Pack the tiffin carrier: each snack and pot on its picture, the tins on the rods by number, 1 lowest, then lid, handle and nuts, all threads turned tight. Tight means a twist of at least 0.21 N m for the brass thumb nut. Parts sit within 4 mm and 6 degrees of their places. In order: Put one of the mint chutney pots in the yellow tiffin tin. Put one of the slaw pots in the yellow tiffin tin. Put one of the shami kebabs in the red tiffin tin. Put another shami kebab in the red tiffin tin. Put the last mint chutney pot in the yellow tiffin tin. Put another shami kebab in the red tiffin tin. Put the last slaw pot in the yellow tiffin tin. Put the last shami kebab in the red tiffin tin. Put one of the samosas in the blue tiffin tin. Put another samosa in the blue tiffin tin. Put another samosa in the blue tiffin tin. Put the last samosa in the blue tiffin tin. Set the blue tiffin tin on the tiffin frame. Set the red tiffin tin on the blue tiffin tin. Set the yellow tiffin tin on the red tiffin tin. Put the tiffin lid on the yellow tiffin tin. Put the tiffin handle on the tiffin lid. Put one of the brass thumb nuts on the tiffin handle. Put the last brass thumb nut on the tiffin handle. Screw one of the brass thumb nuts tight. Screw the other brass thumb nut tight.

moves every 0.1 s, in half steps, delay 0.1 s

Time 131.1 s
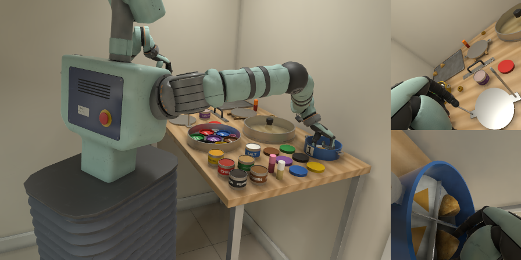C523 R621624495489591461596500472022t512514605i513562605m506536557e570546461 L467574566500600500430500428027t513488604i513433606m506463562e399574580

Rt500502500i500498500
Rt501500500i500499500
Rt500499500i500501500
Rt500498500i500502500
Rt500498500i500503500
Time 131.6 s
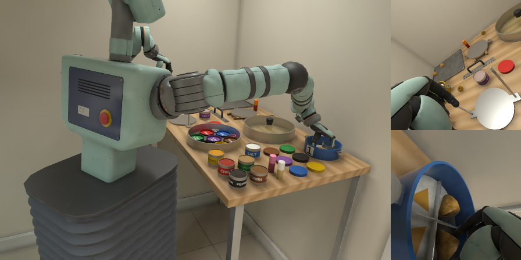C523 R621624495489591461596500472024t513513605i512563605m506536557e570546461 L467574566500600500430500428027t513488604i513433606m506463562e399574580

Rt500497500i500503500
Rt500498500i500503500m500500502
Rt500499500m500500503
Rm500500503
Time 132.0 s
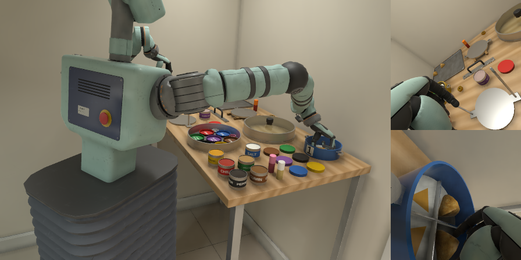C523 R621624495489591461596500472028t512511605i512566605m506536558e570546461 L467574566500600500430500428027t513488604i513433606m506463562e399574580

Rm500500502
R498486499m500500502 L494496506500498500500
R498470499 L488496519502494501500e484496499
R494448501 L478496538502490504500e466484502
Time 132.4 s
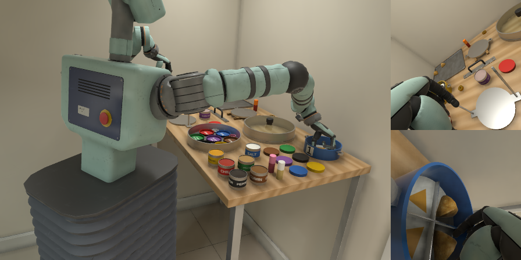C523 R621622495489591461596500472028t512511605i512567605m506536561e570546461 L467574568500600500431500427027t513488604i513433606m506463562e398574580

R487430501500498500500 L466494561506484506500e450476501
R470426507500490500500 L458492578506478506500e444470498
R443434516503482499500 L457490584507476507500e444464495
R420444523506476499500 L456492586507476507500e457472494
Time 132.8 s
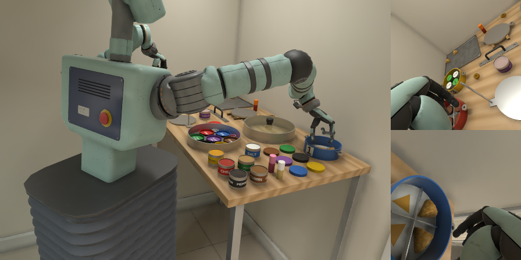C523 R617608496491592461597500477028t512511605i512567605m506536562e570538456 L460573583495600503442500419027t513488604i513433606m506463562e388568580

R409446525507470500500 L455492587506476509500e473490495
R405448528506468501500 L455492590506474509500e488500497
R406448529506470501500 L458492589506474509500e497504498
R405450528506470501500 L457494587505476510500e504508500
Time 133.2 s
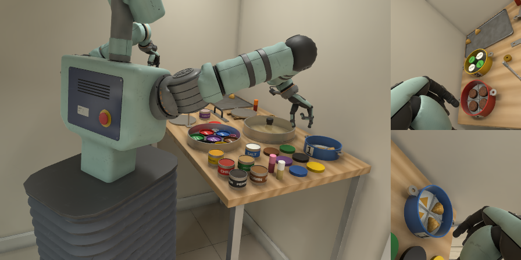C523 R600598501500593464600499497028t512511605i512567605m506536562e568527449 L451572600489599505456500410027t513488604i513433606m506463562e380563578

R405448528505470503500 L457494587505476510500
R405448528505470503500 L460494583504476509500
R405448528505468503500 L463492578504478509500
R405448528505468503500 L470494564505482508500
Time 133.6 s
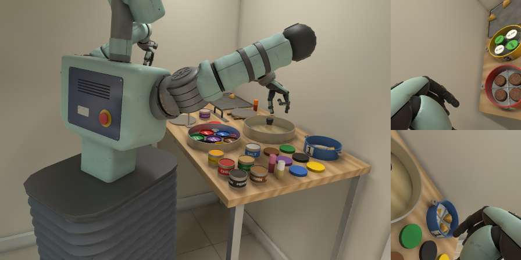C523 R577586509508595470597499523028t512511605i512567605m506536562e565520446 L440571622480598504476499403027t513488604i513433606m506463562e381564579

R405448528507470504500 L478494543504488505500e521512504
R405448528507470504500 L489496521503494502500
R405448528504468505500 L497496505
R408448527504468505500 L499496497502500501500
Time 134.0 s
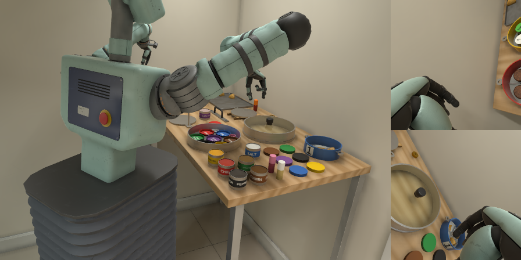C523 R556575515513597477589499546028t512511605i512567605m506536562e562514448 L436570631477597504483500401027t513488604i513433606m506463562e384565579

R413452526506472506500
R428460521504476505500
R449472513502482504500
R471484505502490504500
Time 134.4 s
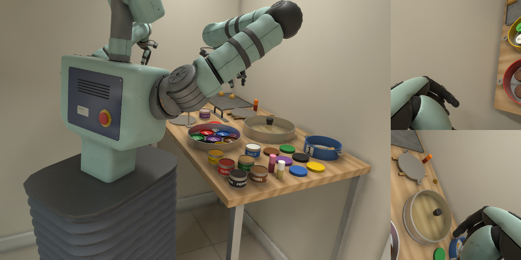C523 R539566521514597483578500563028t512511605i512567605m506536562e557507452 L436570631476597504483500401027t513488604i513433606m506463562e384565579

hold
R498496499
hold
L499496497
hold
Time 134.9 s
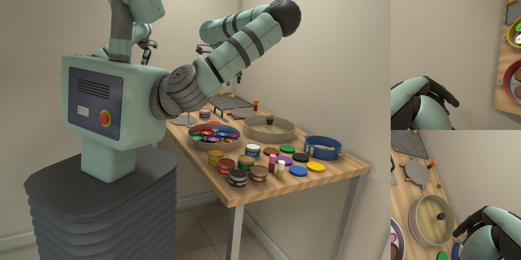C523 R537565522513598484576500565028t512511605i512567605m506536562e556506453 L436570631476597504483500401027t513488604i513433606m506463562e384565579

hold
R502500497 L500494496
hold
R500498496
hold
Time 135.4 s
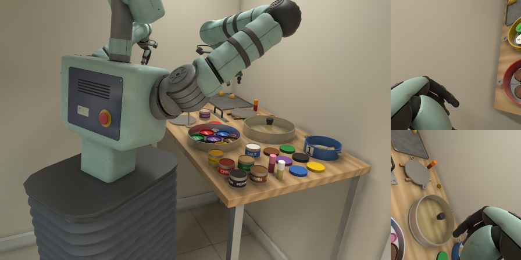C523 R537565522513598484576500565028t512511605i512567605m506536562e556506453 L436570630476597504483500401027t513488604i513433606m506463562e384565579

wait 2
B500502495
B501507486
B503512476
B504516467
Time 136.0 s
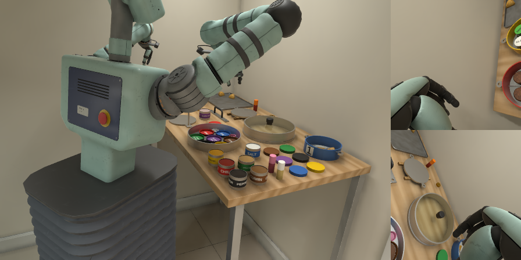C523 R538565520513598484578500563028t512511605i512567605m506536562e555506451 L439570631476597505481500402027t513488604i513433606m506463562e385565581

B505520458
B506525450
B507528443
B507530436
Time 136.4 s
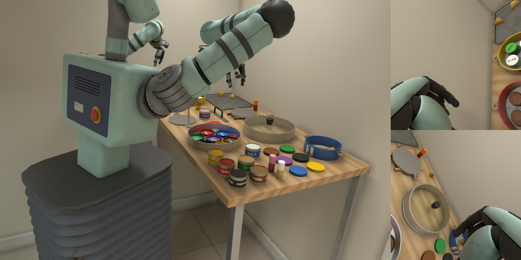C523 R539565514511598482585500553028t512511605i512567605m506536562e548506444 L455570637477597507469500405027t513488604i513433606m506463562e396565594

B508533430
B509536427
B510537424
B510537422
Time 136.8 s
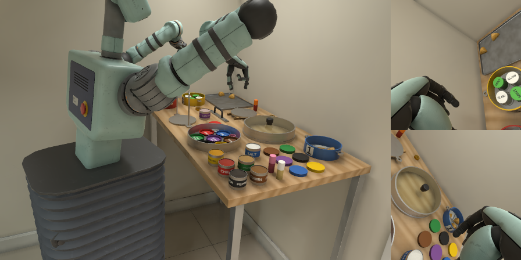C523 R539565504507598481593500537028t512511605i512567605m506536562e533506432 L479570640479597512452500412027t513488604i513433606m506463562e416565611

B510538421
L500496496 B510538422
B510537424
B509534428
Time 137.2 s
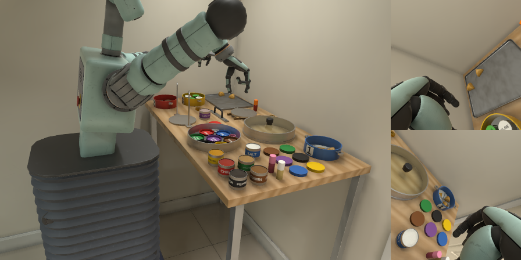C523 R537565491502598479599500510028t512511605i512567605m506536562e514507424 L515570638483597517430500428027t513488604i513433606m506463562e444565626

B509532432
B508530437
B507527444
B505524451
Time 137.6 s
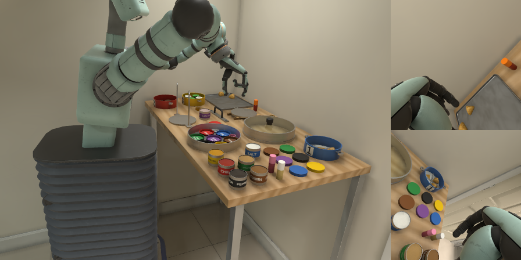C523 R533565481497598479599500489028t512511605i512567605m506536562e496507420 L543570629487597520417500445027t513488604i513433606m506463562e470564632

B504520459
B504516468
B503511477
B501506487
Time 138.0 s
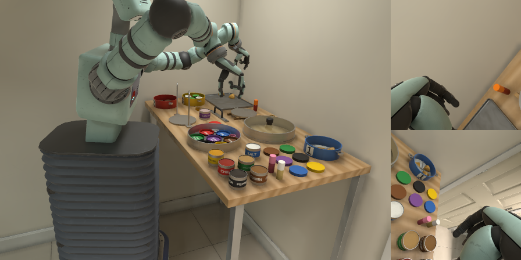C523 R529565476495598480597500476028t512511605i512567605m506536562e485506420 L558570622489597521410500456027t513488604i513433606m506463562e487564634

hold
hold
hold
hold
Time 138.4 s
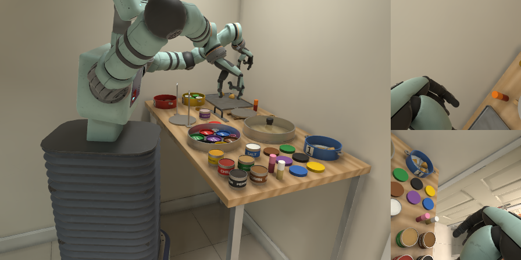C523 R529565474494598480596500474028t512511605i512567605m506536562e483506420 L561570619490597522409500458027t513488604i513433606m506463562e490564634

hold
hold
hold
hold
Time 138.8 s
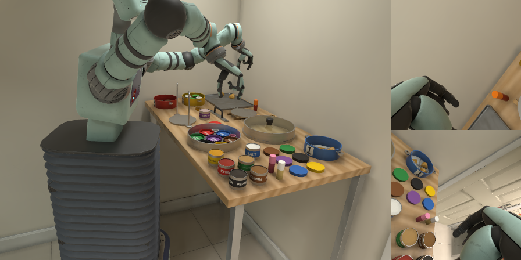C523 R529565475494598480596500474028t512511605i512567605m506536562e483506420 L561570620490597522409500458027t513488604i513433606m506463562e489565633

L497506512502502501500t500498500i500502500
L496518533503506502500t500493500i500508500
L494534555504512500500t500488500i500512500
L494548574506516501500t500489500i500513500
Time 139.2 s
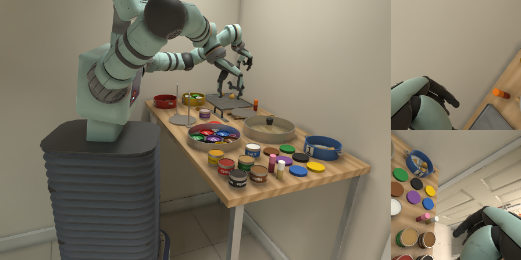C523 R529565474494598480597500474028t512511605i512567605m506536562e483506420 L561572623489597523408500460024t513486604i513435606m506463562e488567635

L493554586508518503500t500490500i500507500
L493556590509518501500t500497500i500505500
L493556590509518501500t500497500
L492554587509518501500i500504499
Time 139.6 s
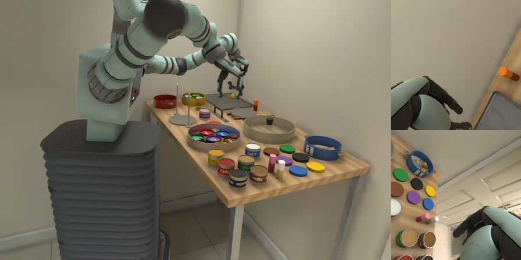C523 R529565475494598480597500474028t512511605i512567605m506536562e483506420 L560585642491595529404500472007t513475605i513447606m506463562e477574641

L493556586509518501500t500498500i500501500
L494556588511518502500
L494556588510518499500i500499500
L493554586510518499500
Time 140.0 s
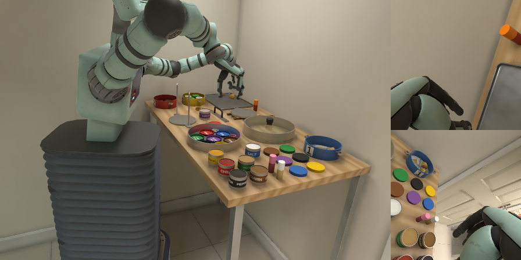C523 R529565475494598480597500474028t512511605i512567605m506536562e483506420 L559598662494593536401499486004t513473605i513449606m506463562e469578644

L494552581509518501500
L494548574507516500500
L495536553506512499500
L496520533506508499500
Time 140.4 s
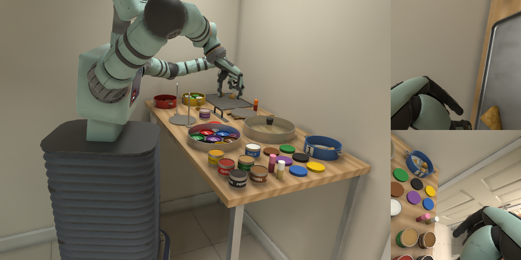C523 R529565475494598480597500474028t512511605i512567605m506536562e483507420 L558609679499591541400500498004t513473605i513449605m506463563e466581645

L499506513
hold
L498496496
hold
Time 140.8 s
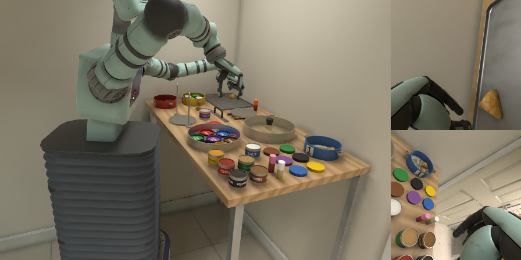C523 R529565475494598480596500474028t512511605i512567605m506536562e483507420 L558613686501590544400500503004t513473605i513449605m506463563e466581645

hold
hold
L499496497
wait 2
L498494496
hold
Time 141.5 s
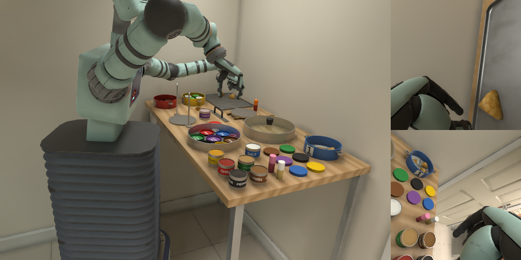C523 R529565475494598480596500474028t512511605i512567605m506536562e483506420 L558614686501590544400500503004t513473605i513449605m506463563e466582644

hold
L497514498
L498530499
L498532499
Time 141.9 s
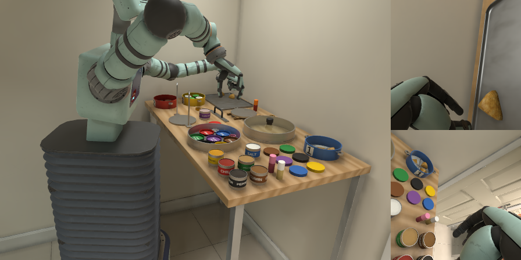C523 R529565475494598480596500474028t512511605i512567605m506536562e483506420 L558615686501590544400500503004t513473605i513449605m506463563e466582644

L497528493
L497514486
L497500479
L497496475
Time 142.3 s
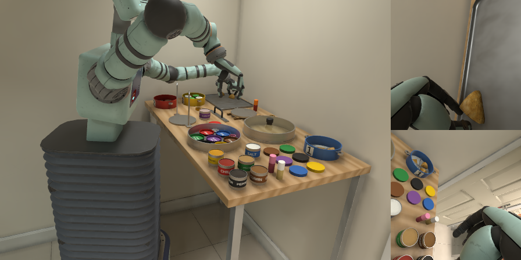C523 R529565475494598480596500474028t512511605i512567605m506536562e483507420 L558622685501590544400500503004t513473605i513449605m506463563e466585643

L497496475
L496496476
L496496476
L497494475
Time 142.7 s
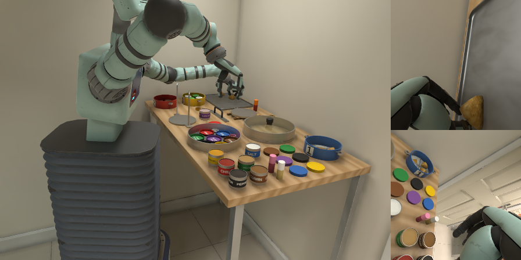C523 R529565475494598480596500474028t512511605i512567605m506536562e483506420 L558622680501590544400500503004t513473605i513449605m506463563e464586644

L497494475
L498496477
L498496477
L497496475
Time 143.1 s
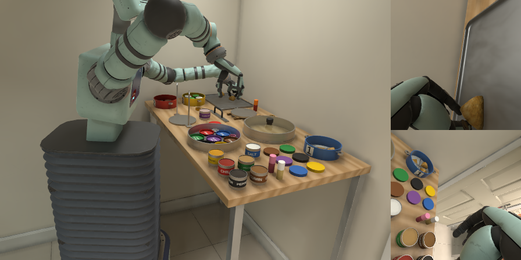C523 R529565475494598480596500474028t512511605i512567605m506536562e483506420 L558622675501590544400500503004t513473605i513449605m506463563e462587644

L496496476
L496496476
L498492477
L499478487
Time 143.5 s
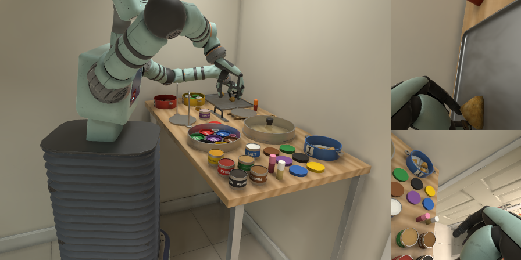C523 R529565475494598480596500474028t512511605i512567605m506536562e483506420 L558622670501590544400500503004t513473605i513449605m506463563e461588644

L499462494
L497458498
L497460498
L499474497
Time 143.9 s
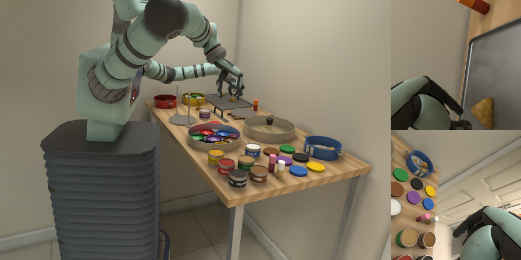C523 R529565475494598480596500474028t512511605i512567605m506536562e483506420 L558616668501590544400500503004t513473605i513449605m506463563e462586645

L498488499
hold
hold
L498498496500498500500t500502500i500497500
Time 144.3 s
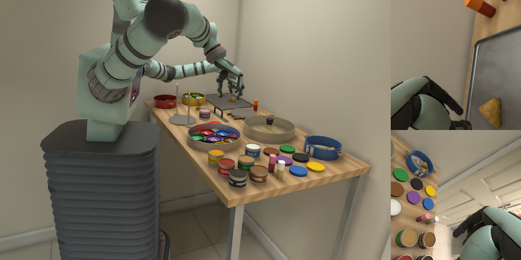C523 R529565475494598480596500474028t512511605i512567605m506536562e483506420 L558613668501590544400500503004t513473605i513449605m506463563e462585645

L496498495497496501500t500508500i500492500
L494500494496494500500t500513500i500486500
L494504494496492500500t500516500i500484500
L495506492497492501500
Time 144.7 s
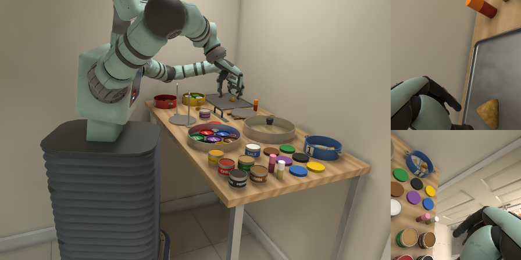C523 R529565475494598480596500474028t512511605i512567605m506536562e483506420 L557614667500591542400500499018t513482605i513439605m506463563e462585645

L495506492497494501500
L496502495
hold
Lt500501500
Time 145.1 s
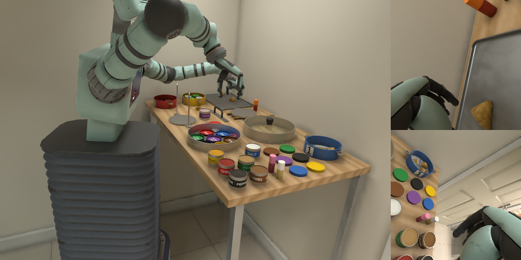C523 R529565475494598480596500474028t512511605i512567605m506536562e483506420 L557615667498592540400500496031t513491605i513430605m506463563e462586644

hold
L498498499
L498508499
L498518499501500498500
L498524499
L497528498
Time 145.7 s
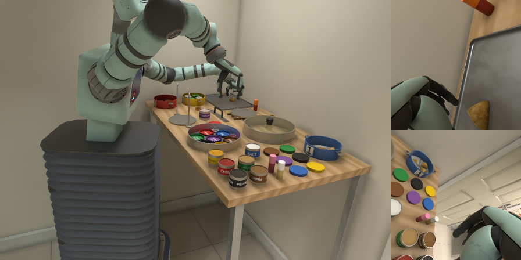C523 R529565475494598480596500474028t512511605i512567605m506536562e483506420 L557618667498592540400500496032t513492605i513430605m506463563e462587644

L497524498
L499514497
L499504497
L497498498502498501500
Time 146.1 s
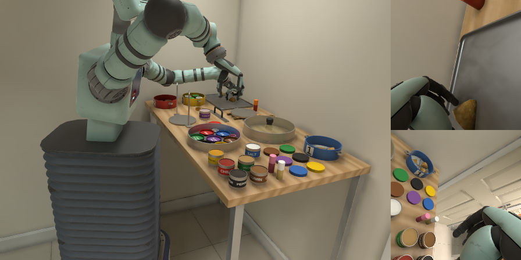C523 R529565475494598480596500474028t512511605i512567605m506536562e483506420 L557624667499591540400500496032t513492605i513430605m506463563e461590643

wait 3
Li499500500
L498498499
hold
L497498501
hold
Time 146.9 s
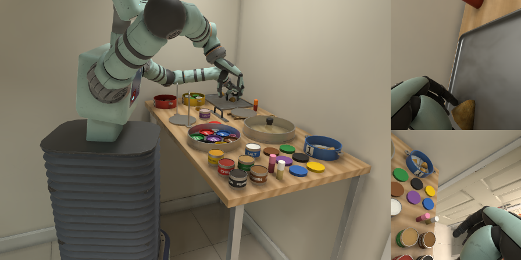C523 R529565474494598480596500474028t512511605i512567605m506536562e483506420 L557624667498591541400500495032t512492605i512430605m506463563e462590643

Lt501500500i501500500
hold
Lt501495500i501505500
L498498499i500505500
Lt500495500i500505500
Lt500496500i500505500
Lt500496500i500505500
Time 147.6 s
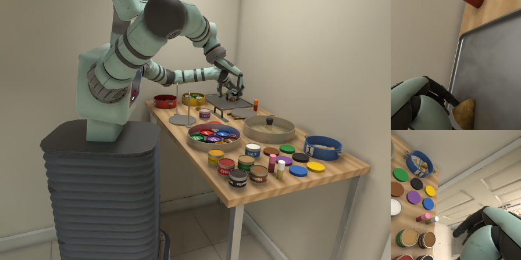C523 R529565474494598480596500474028t512511605i512567605m506536562e483507420 L557624667498591541400500495028t512489605i513433605m506463563e462590643

Lt500496500i500505500
Lt501496500i500505500
Lt501499500i501502500
Lt501495499i501506499m500500498
Lm500500497
L498494499t501494499i501506499
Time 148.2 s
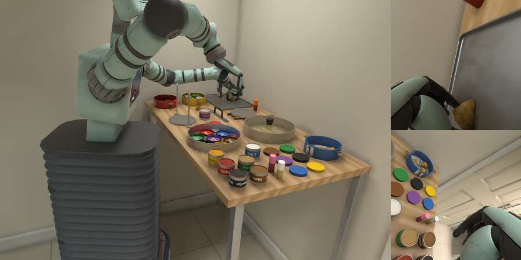C523 R529565475494598480596500474028t512511605i512567605m506536562e483506420 L557624667498591541400500495023t512486605i512437605m506463562e462590643

L498484499m500500497
L498468499m500500497
L497454498t500496500i500504500
L498440496
